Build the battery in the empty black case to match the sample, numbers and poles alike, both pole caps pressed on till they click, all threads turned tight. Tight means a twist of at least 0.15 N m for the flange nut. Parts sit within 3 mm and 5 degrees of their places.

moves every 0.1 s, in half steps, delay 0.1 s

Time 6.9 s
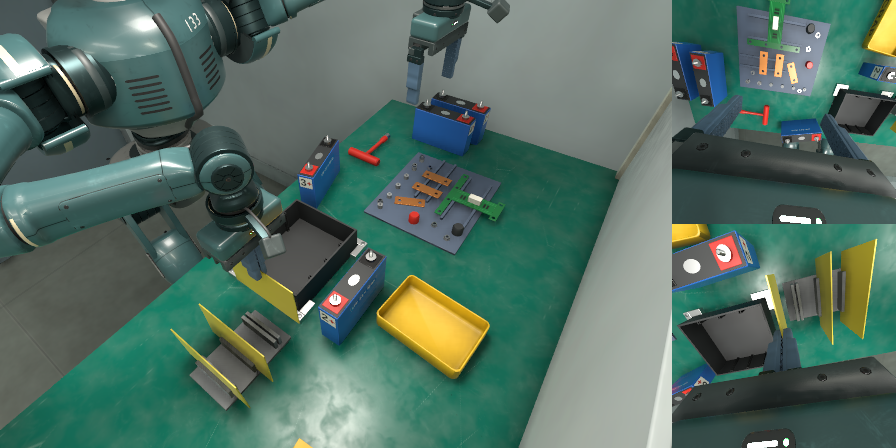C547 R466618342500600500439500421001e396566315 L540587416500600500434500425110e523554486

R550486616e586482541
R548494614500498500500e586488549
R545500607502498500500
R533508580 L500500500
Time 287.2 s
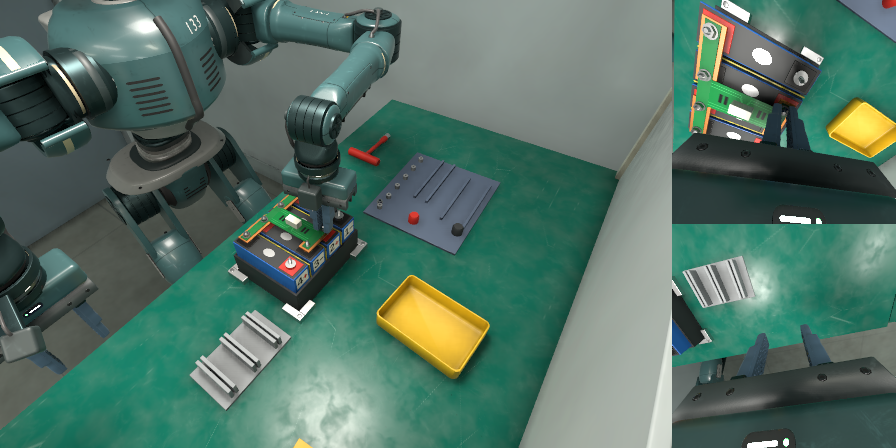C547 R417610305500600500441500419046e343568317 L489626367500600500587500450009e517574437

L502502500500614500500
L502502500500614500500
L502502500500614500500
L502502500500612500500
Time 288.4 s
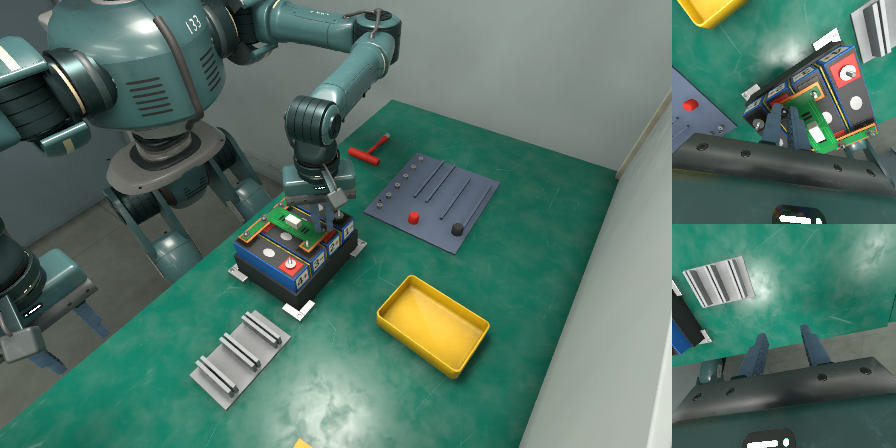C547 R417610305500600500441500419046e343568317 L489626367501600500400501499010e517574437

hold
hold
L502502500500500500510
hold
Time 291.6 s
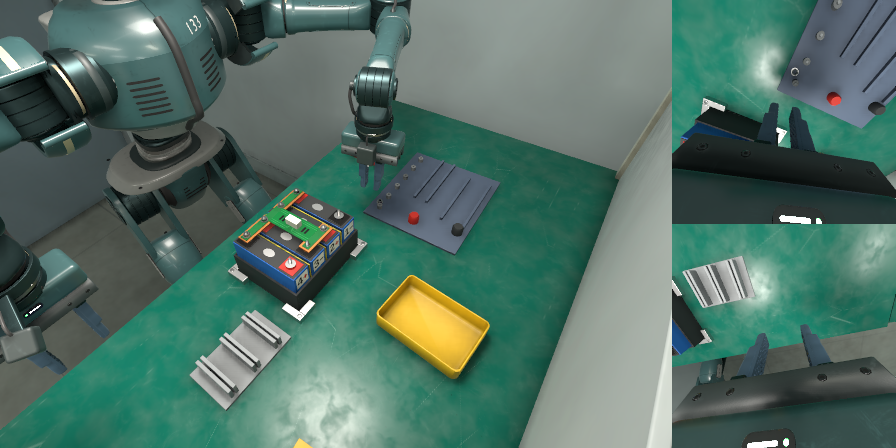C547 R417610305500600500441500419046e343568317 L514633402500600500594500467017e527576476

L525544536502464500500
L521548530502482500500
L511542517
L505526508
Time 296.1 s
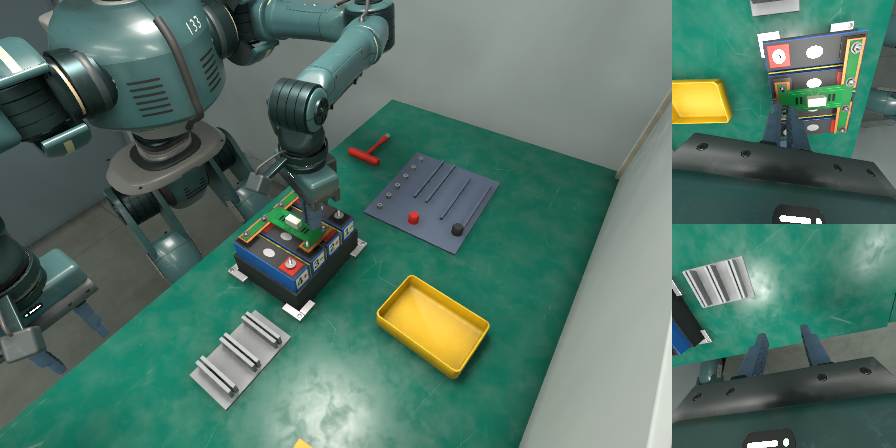C547 R417610305500600500441500419046e344569317 L484617361500600500444500583009e512566431

hold
hold
hold
L500510500
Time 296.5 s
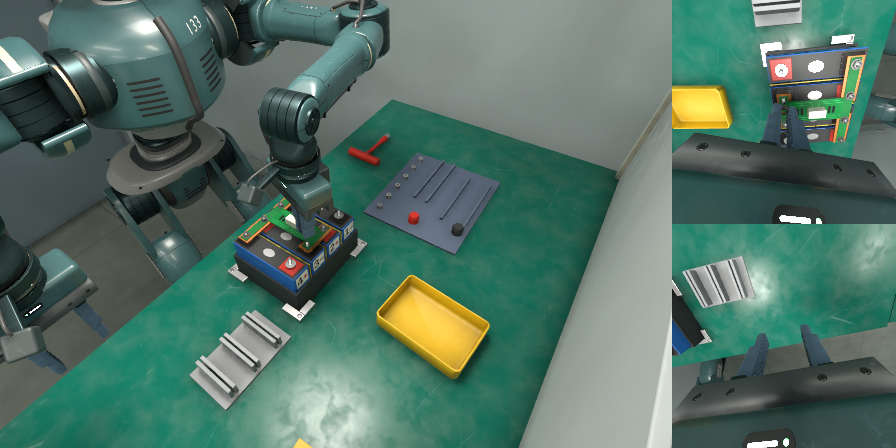C547 R417610305500600500441500419046e344569317 L483618358500600500443500582009e511566428

L500520502
L502522502
L502520500
L502518500
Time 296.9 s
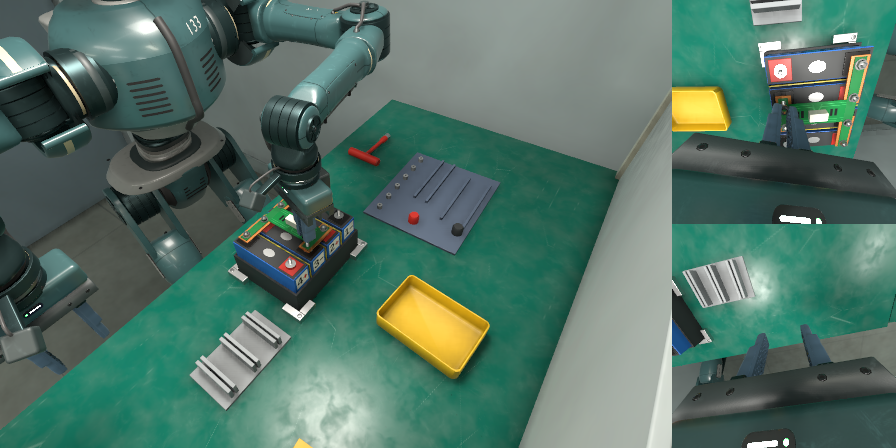C547 R417610305500600500441500419046e344569317 L483621358500600500443500582009e511568428

L500514500500500498500
L500512500
L500510500
L500506500
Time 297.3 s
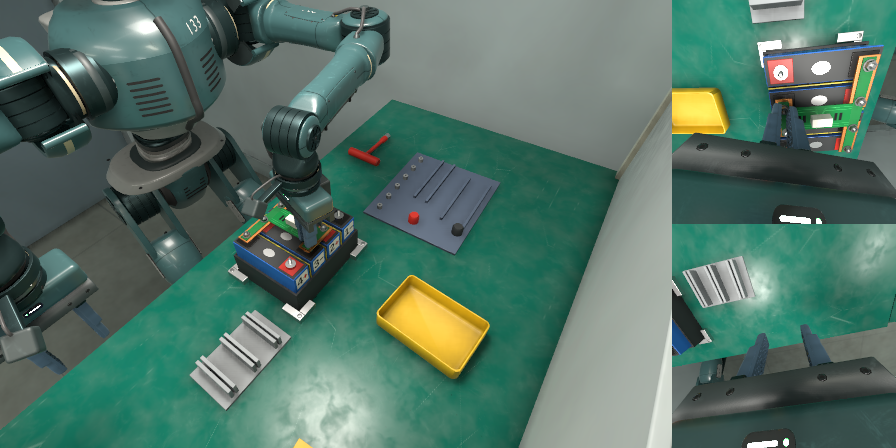C547 R417610305500600500441500419046e344569317 L483625358501600500443501582009e511570428

hold
hold
L502504500500546500500
L502504500500594500500
L502504500500610500500
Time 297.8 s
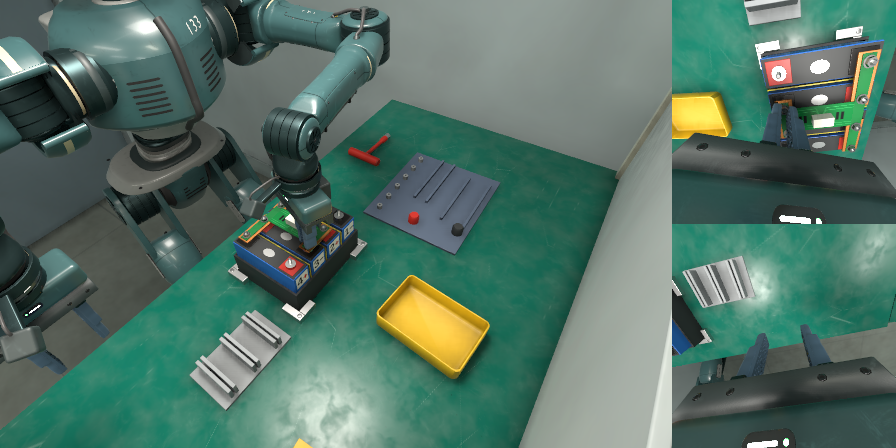C547 R417610305500600500441500419046e344569317 L483625358501600500447501585009e511570428

L502504498500612500500
L500502498500610500500
L500502500498610500500
L500502500498614500500
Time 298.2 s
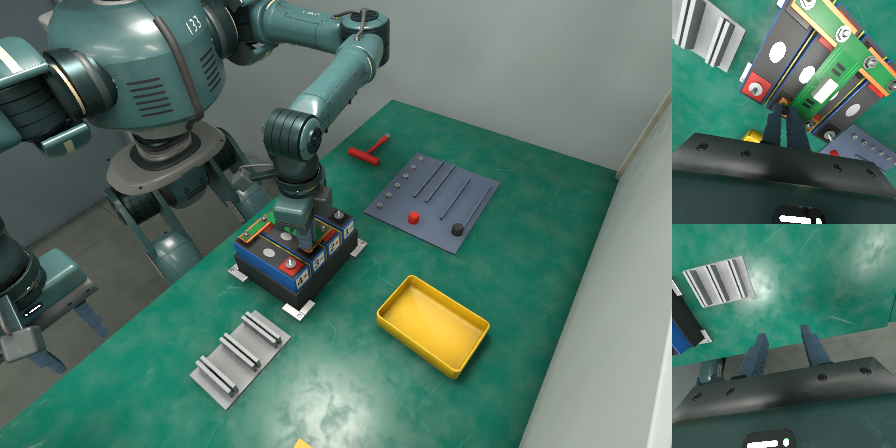C547 R417610305500600500441500419046e343569317 L483625358501600499536500593009e511571428

L500502500500612500500
L500502500500610500500
L500502500500610500500
L500502500500610500500
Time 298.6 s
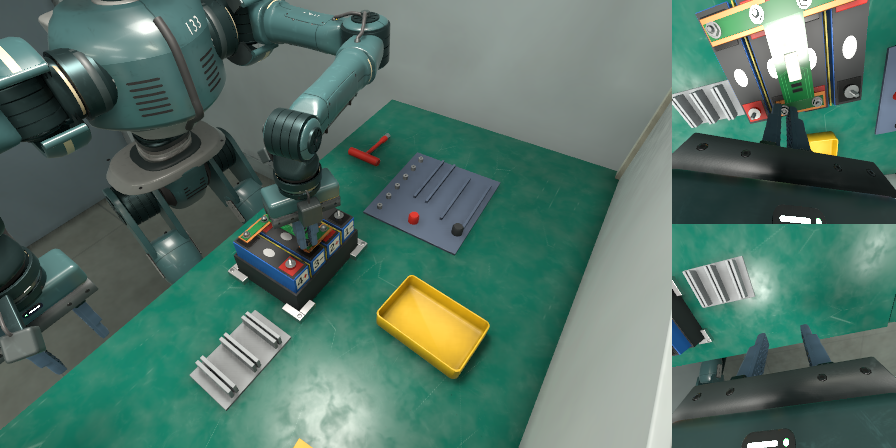C547 R417610305500600500441500419046e344569317 L482625358500600499595500533009e511571428

L500502500500610500500
L500502502500612500500
L500502502500610498500
L500502502500610498500
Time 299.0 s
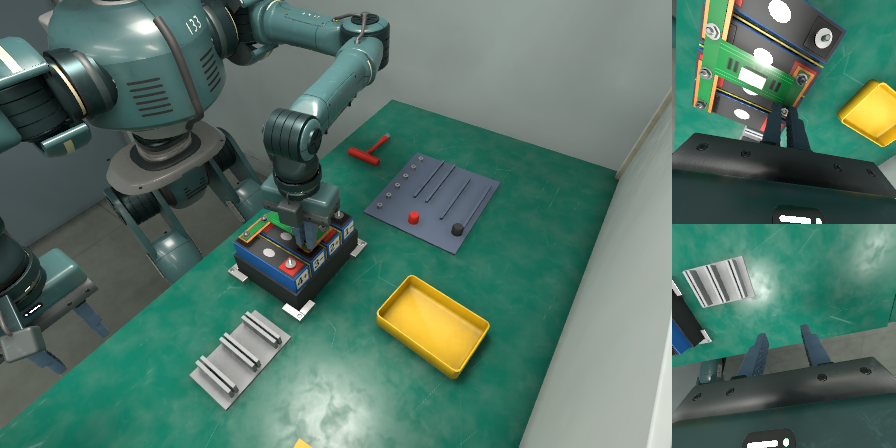C547 R417610305500600500441500419046e344569317 L482625358500600499587500451009e511572428

L500502502500610500500
L500500502500612500500
L500500502500610500500
L502500502500612500500
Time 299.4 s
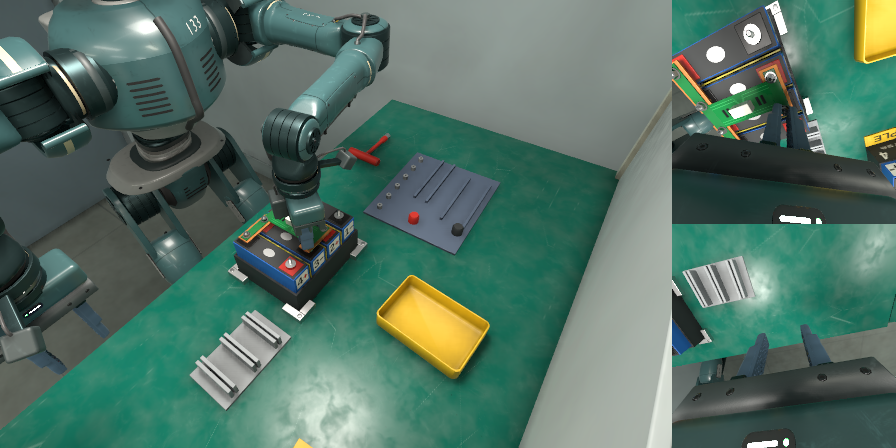C547 R417610305500600500441500419046e344569317 L482625358500600500521500402009e511572428

L502500502500612500500
L502500502500612500500
L502500502500612498500
L502500502500610498500
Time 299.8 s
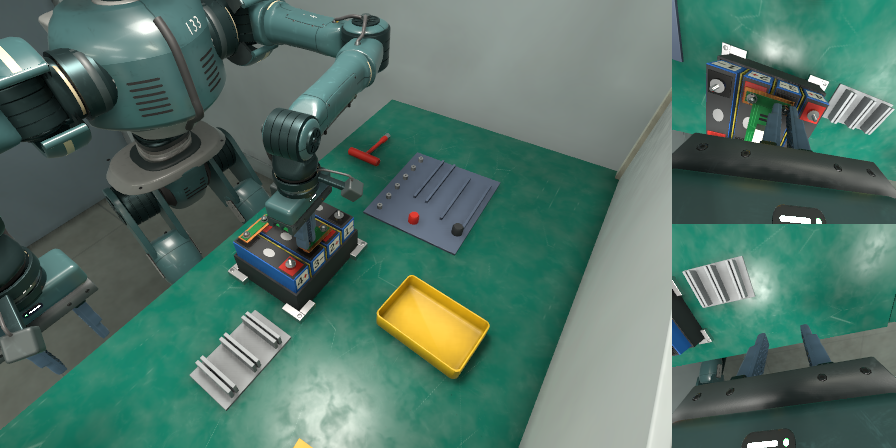C547 R417610305500600500441500419046e344569317 L482625358500600500440500420009e511573428

L502500502500610500500
L502500500500610500500
L502500500500604500500
L502500500500564500500
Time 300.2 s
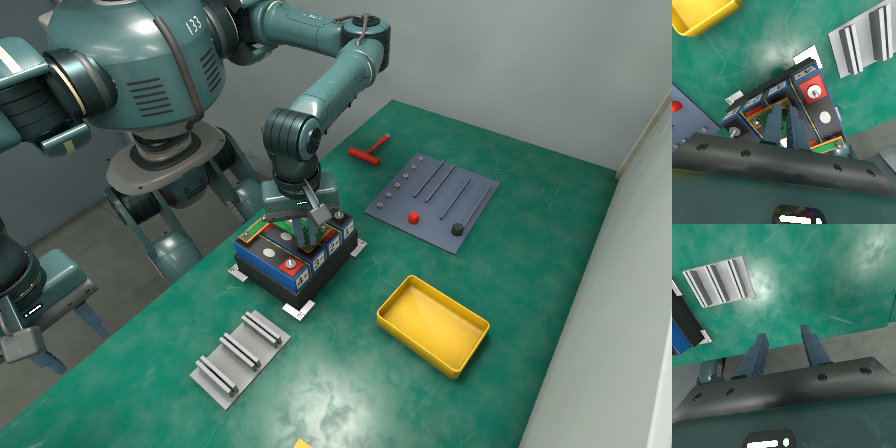C547 R417610305500600500441500419046e344569317 L482625358500600500400500492009e511573428

L502500500500522500500
hold
hold
L500500500500498500510
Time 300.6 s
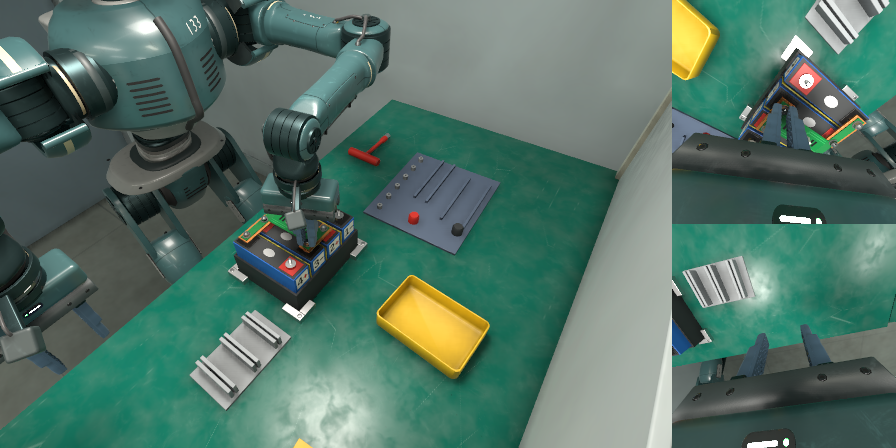C547 R417610305500600500441500419046e344569317 L482625358500600500402500521009e511573428

L500500500500498500507
hold
hold
L500500500500492500500
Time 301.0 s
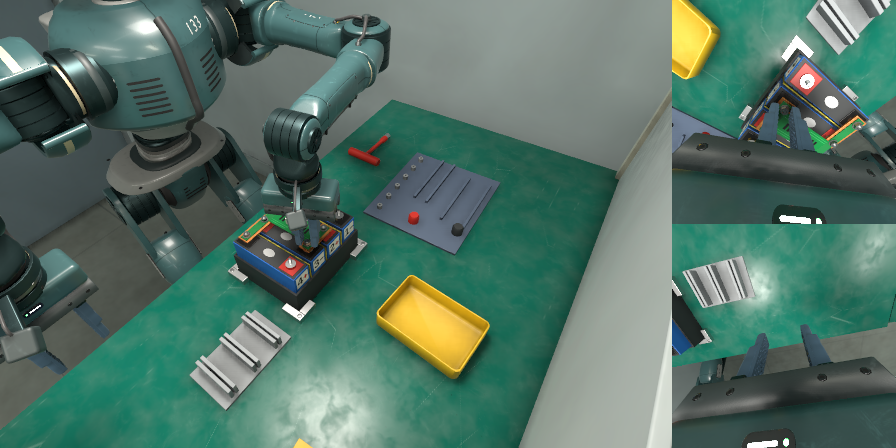C547 R417610305500600500441500419046e344569317 L483625358500600500402500520016e511573428

L500500500500452500500
L500498500500410500500
L500498498500390500500
L500500498500386500500
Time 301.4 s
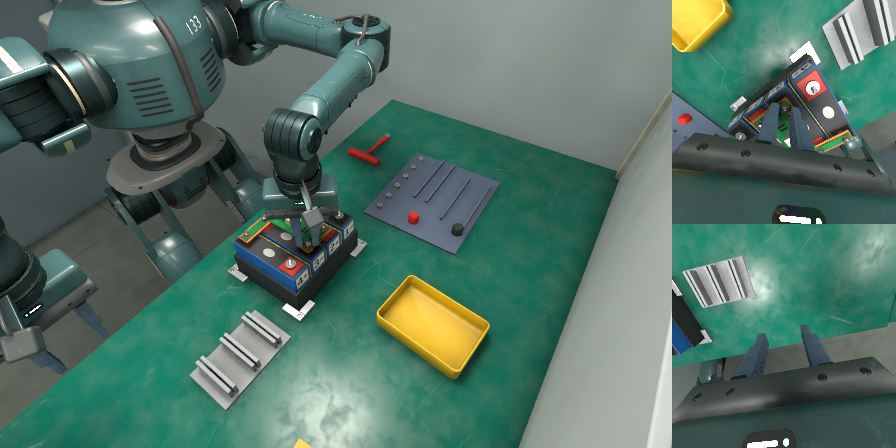C547 R417610305500600500441500419046e344569317 L483625358500600500401500485016e511573428

L500500498500386500500
L500500500500386500500
L500500500500384500500
L500500500500386500500
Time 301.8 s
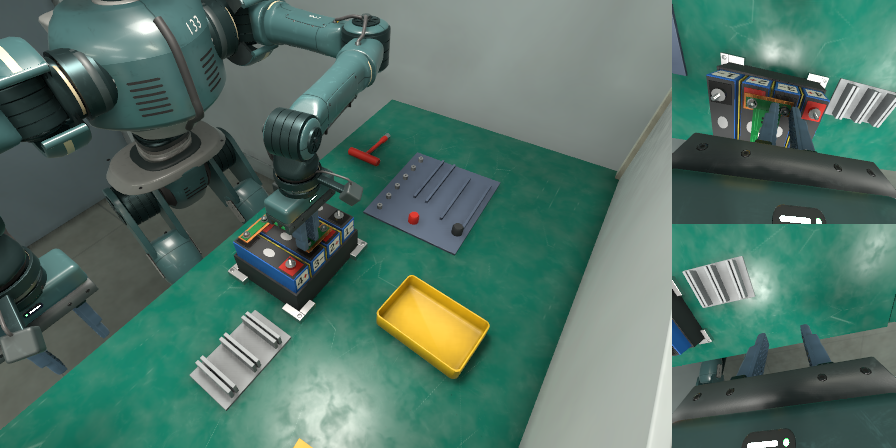C547 R417610305500600500441500419046e344569317 L483625358500600500448500415016e511573428

L500500500500386502500e500490500
L500500500500388502500
L500498500500388500500
L500500500500384500500
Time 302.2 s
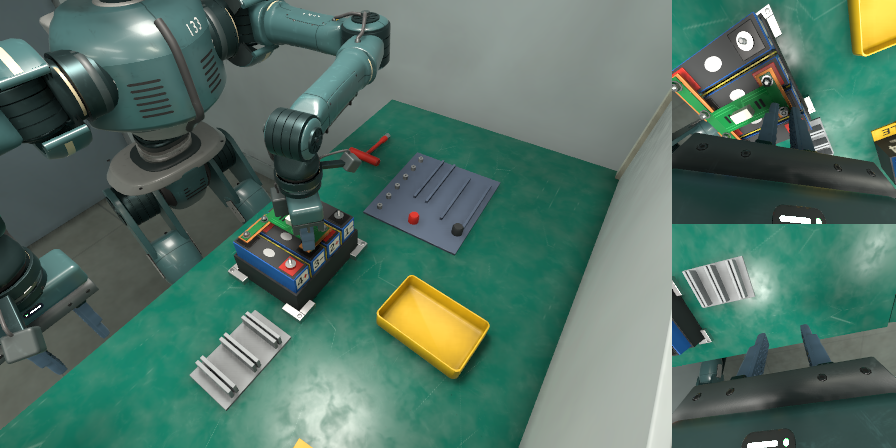C547 R417610305500600500441500419046e344569317 L483625358500600500522500402016e511571428

L500500500500386500500
L500500500500386500500
L500500500500386500500
L500500500500386502500
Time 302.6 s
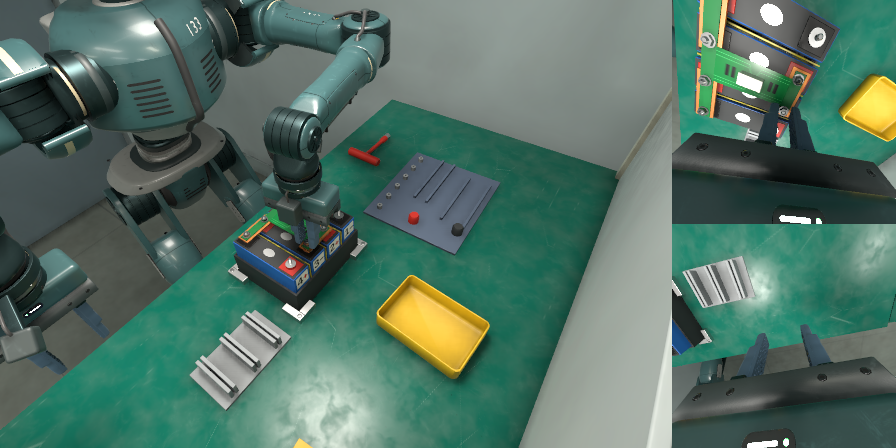C547 R417610305500600500441500419046e344569317 L483625358500600499593499464016e511571429

L500500500500386502500
L500500500502386500500
L500500500502386500500
L500500500500386500500
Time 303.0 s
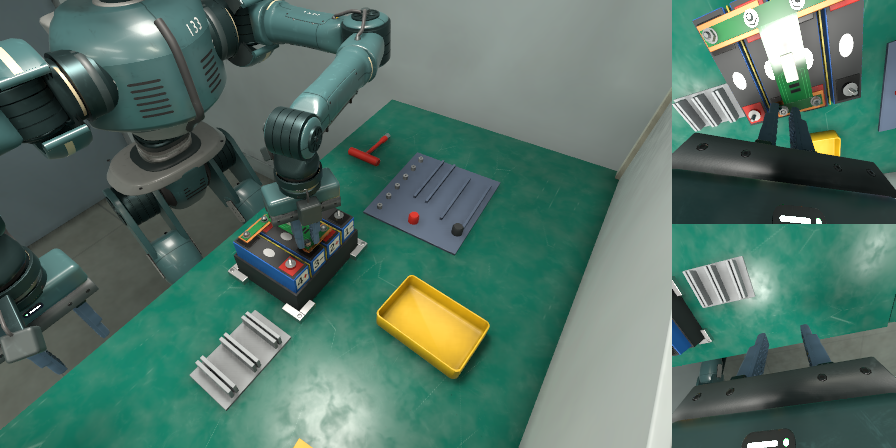C547 R417610305500600500441500419046e344569317 L483625358500600499588500548016e511570429

L500500500500384500500
L500500500500386500500
L500500500500386500500
L500500500500394500500
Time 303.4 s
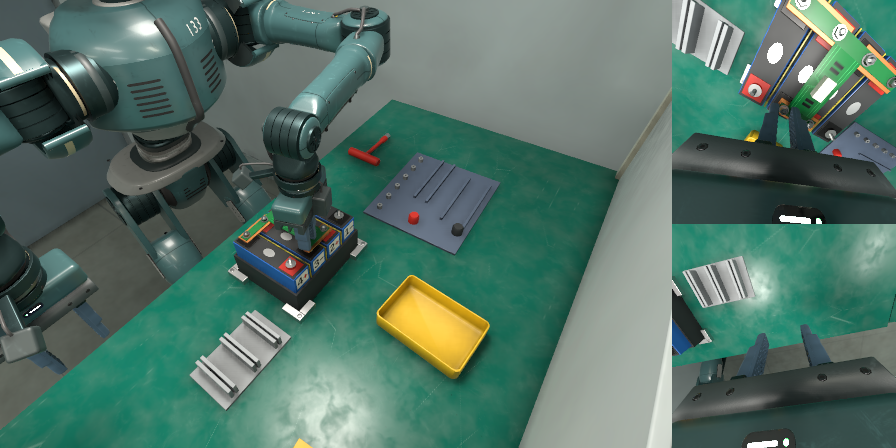C547 R417610305500600500441500419046e344569317 L483625358501600499520501598016e511570429

L500500500500436500500
L500500500500476502484
hold
hold
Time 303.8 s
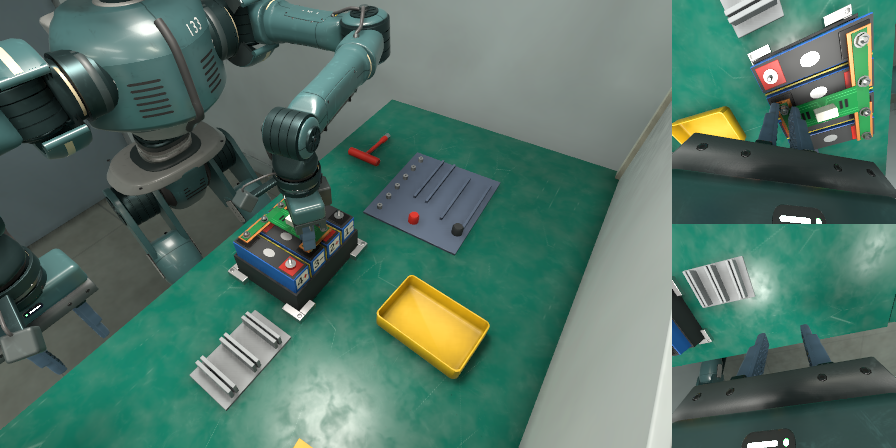C547 R417610305500600500441500419046e344569317 L483625358501600499469501595015e511569429

hold
L500500500500508500500
L500500500500550498500
L500500500500592498500
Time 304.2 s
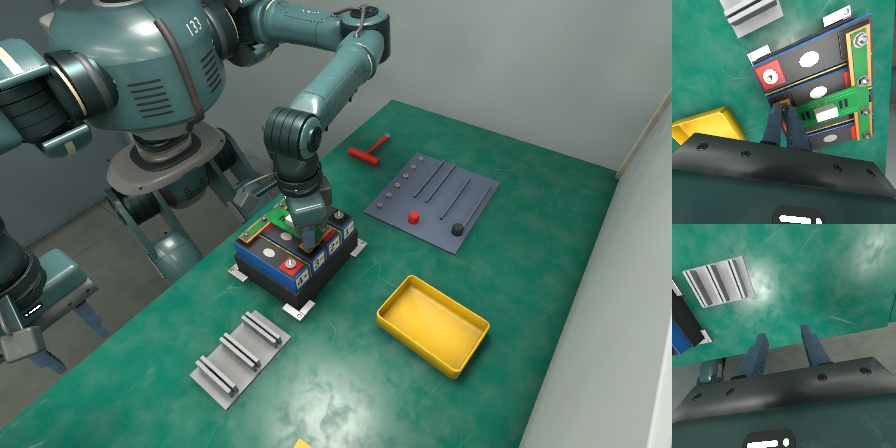C547 R417610305500600500441500419046e344569317 L483625358500600499471501596009e511569429

L500500500500610500500
L500500500500614500500
L500500500500614500500
L500500500500612500500
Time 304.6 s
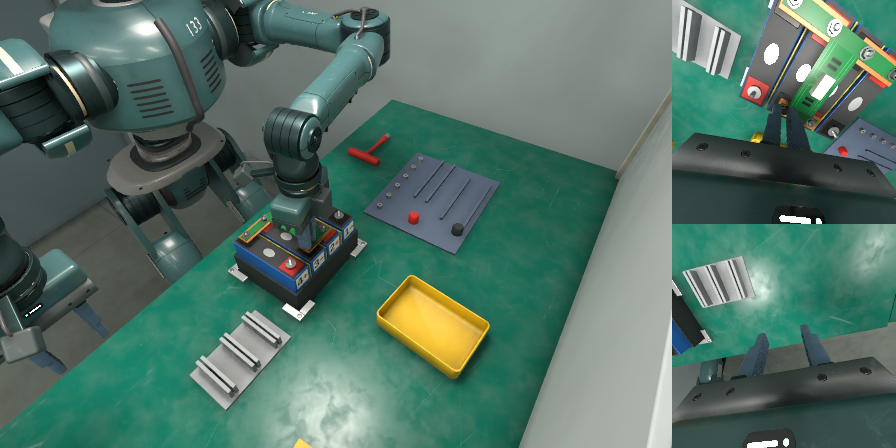C547 R417610305500600500441500419046e344569317 L483625358500600499547501588009e511570428

L500500502500614500500
L500500502498614498500
L500502502498614500500
L500502502500614500500
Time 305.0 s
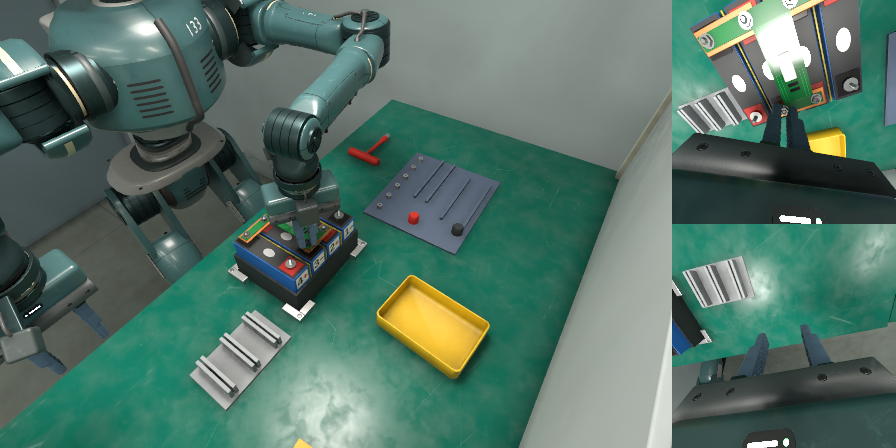C547 R417610305500600500441500419046e344569317 L482625358500600499598500522009e511571428

L500502502500614500500
L502502502500614500500
L502502502500614500500
L502502502500614498500
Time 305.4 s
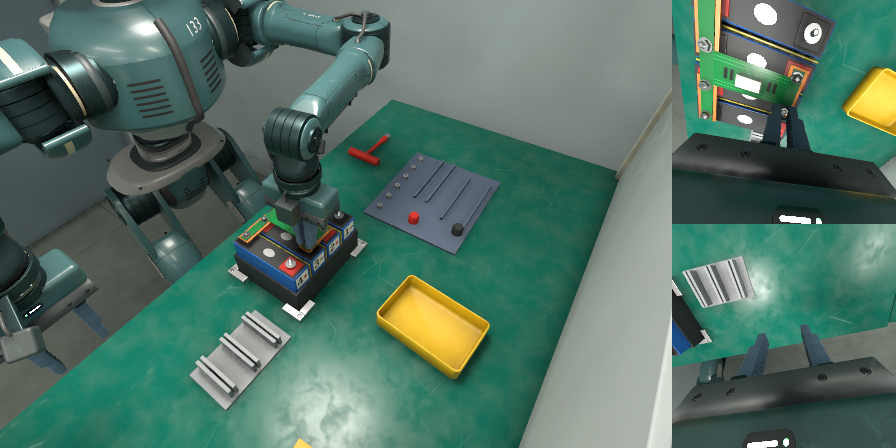C547 R417610305500600500441500419046e344569317 L482625358499600499579500439009e511572428

L502502502500614498500
L502502502500612498500
L502502500500612500500
L502502500500614500500
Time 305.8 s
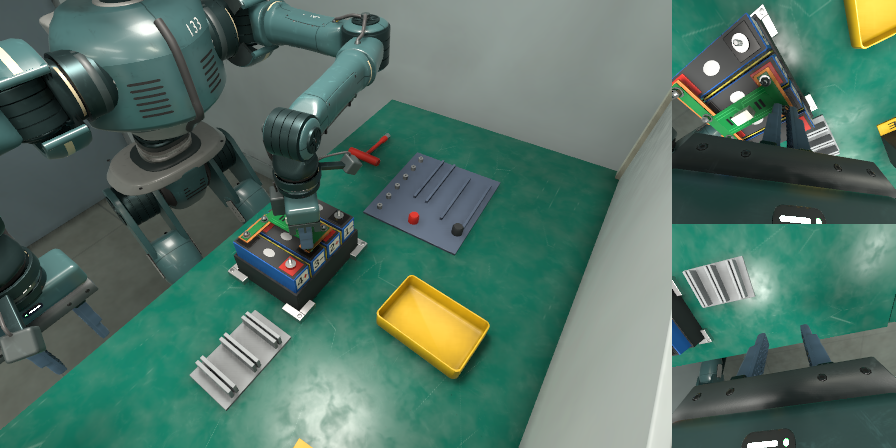C547 R417610305500600500441500419046e344569317 L482625358500600499504499400009e511572428

L502502500500614498500
L502502500500614498500
L502502500500614500500
L502502500500614500500
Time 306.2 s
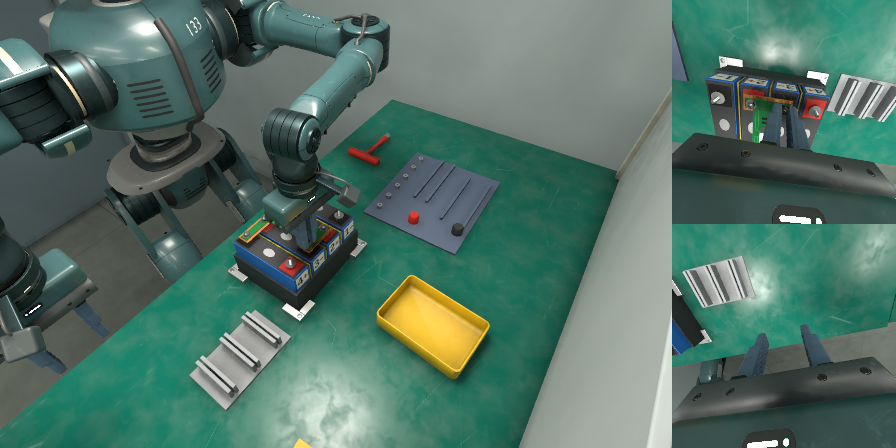C547 R417610305500600500441500419046e344569317 L482625358500600500426500432009e511573428

L502502500500612498500
L502502498498606498500
L502502498500568500500
L502502498500522500500
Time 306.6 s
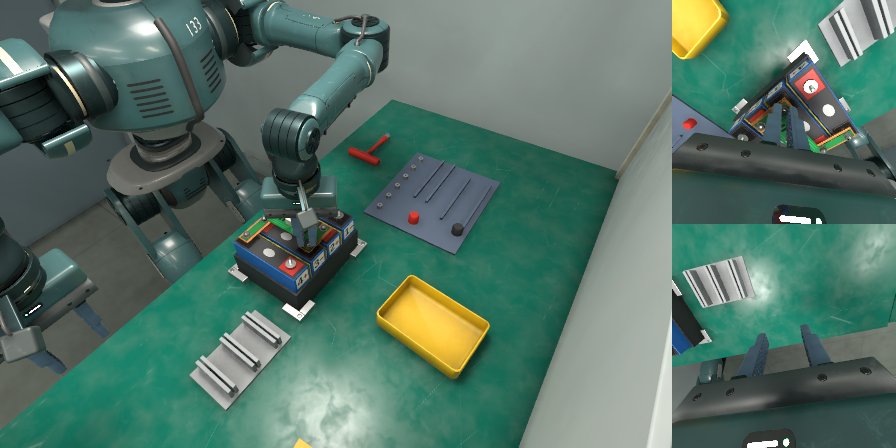C547 R417610305500600500441500419046e344569317 L482625358501600500400501501009e511573428

hold
hold
L502502498498498500510
L502502498498498500507
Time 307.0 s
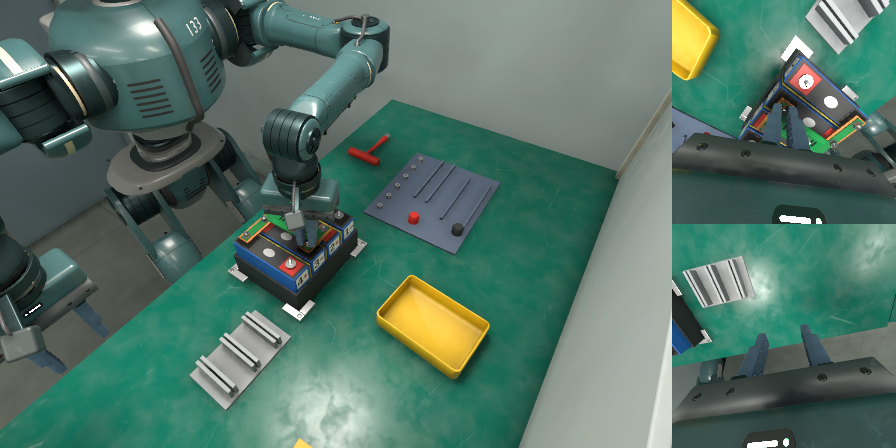C547 R417610305500600500441500419046e344569317 L482625358501600500402501521009e511573428

hold
hold
L498498500500474500500
L498498500500428500500
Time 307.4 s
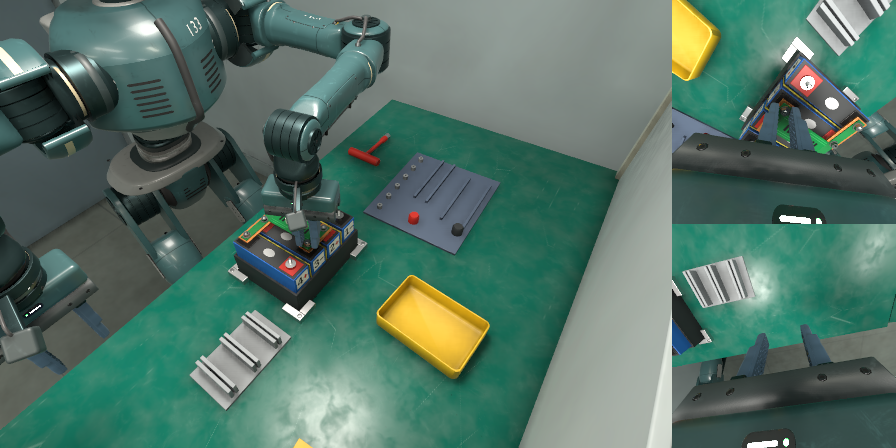C547 R417610305500600500441500419046e344569317 L483626358501600500402501520016e511573428

L500500500500396500500
L500500500500388500500
L500500500500386500500
L500500500500386502500
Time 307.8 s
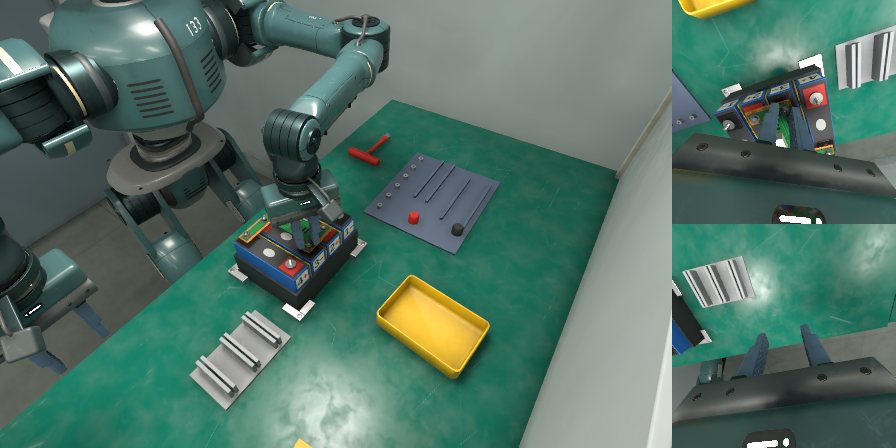C547 R417610305500600500441500419046e344569317 L483625358501600500407501464016e511573428

L500500500500386502500
L500500500500386500500e500492500
L500500500500388500500
L500500500500388500500
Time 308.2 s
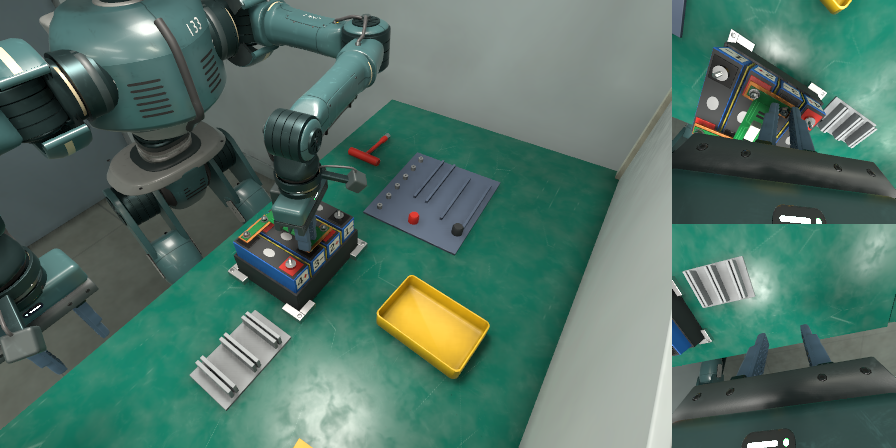C547 R417609305500600500441500419046e344569317 L483625358500600500479500402016e511572428

L500502500502386502500
L500500500500384502500
L500500500500384500500
L500500500500386500500
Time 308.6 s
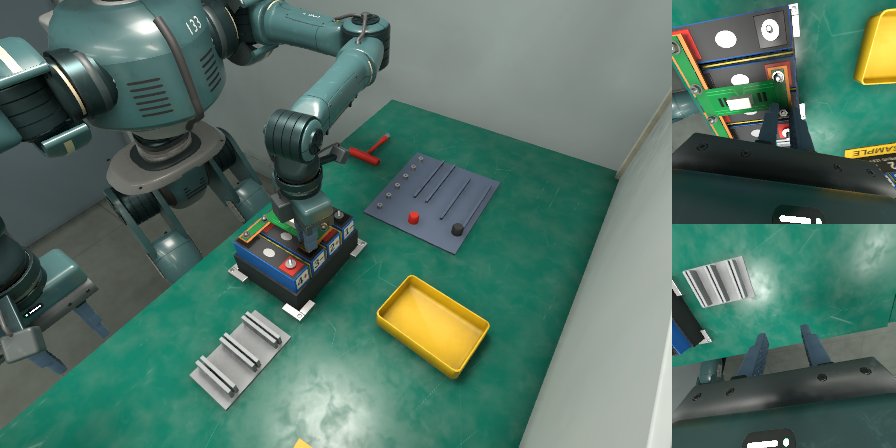C547 R417610305500600500441500419046e344569317 L483626358500600500561500421016e511572428

L500500500500386500500
L500500500500386500500
L500500500500388500500
L500500500500386500500
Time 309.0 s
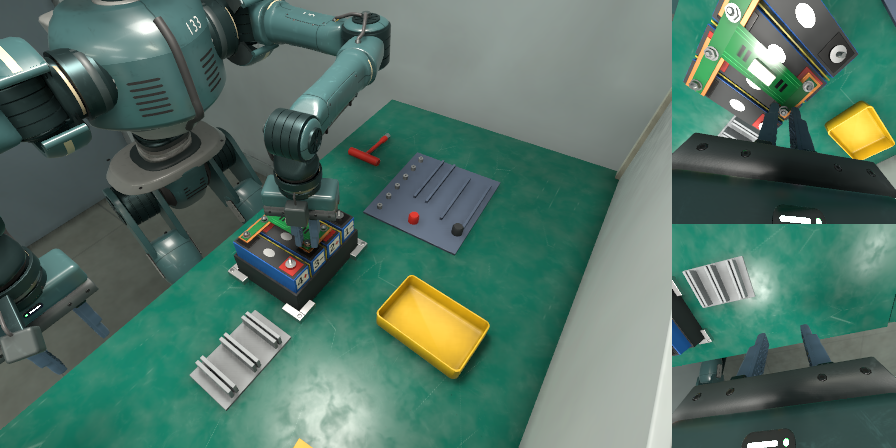C547 R417610305500600500441500419046e344569317 L483626358500600499600500496016e511572429

L500500500500386500500
L500500500500386502500
L500500500500386502500
L500500500502384500500
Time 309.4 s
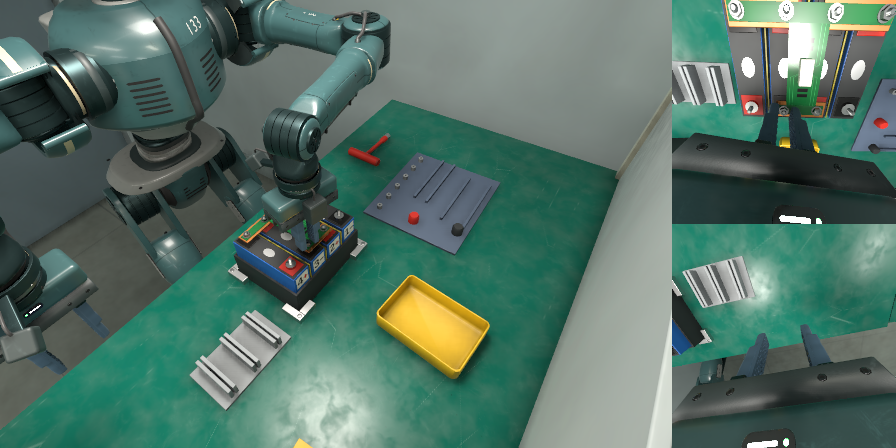C547 R417610305500600500441500419046e344569317 L483626358500600499568501573016e511571429

L500500500502386500500
L500500500500386500500
L500500500500412500500
L500500500500460500500
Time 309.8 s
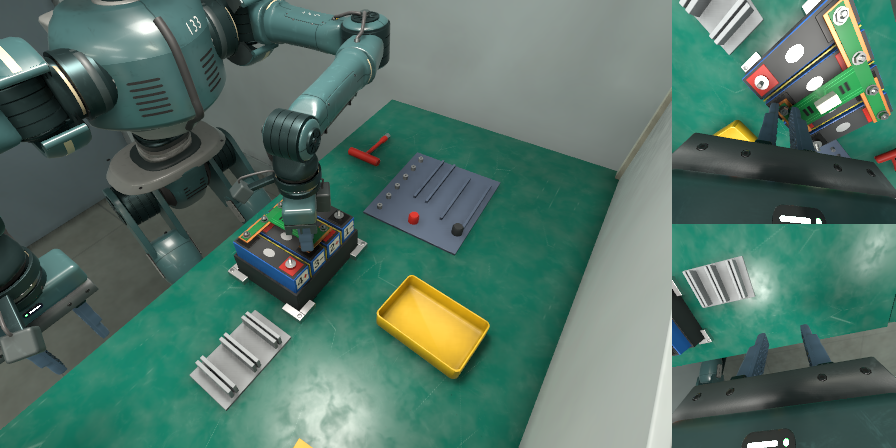C547 R417610305500600500441500419046e344569317 L483626358501600499497501600016e511571428

L500500500500490500484
hold
hold
hold
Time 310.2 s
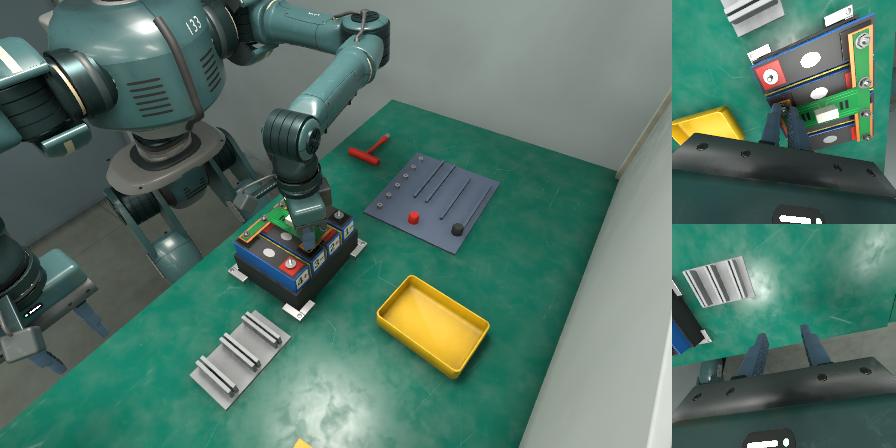C547 R417610305500600500441500419046e344569317 L483626358501600499468501595011e511571428

hold
hold
L500500500500526500500
L500500500500572500500
L500500500500604500500
